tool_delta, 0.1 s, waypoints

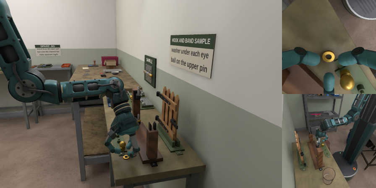R -53 405 595, 0 100 0, -63 0 78, 32, tips 0 -24 136, 21 12 136, -21 12 136. Camera 1277, 0 29 96, 100 -1 0

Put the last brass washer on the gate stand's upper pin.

R499500511500500501500t500500500i500500501m500500501
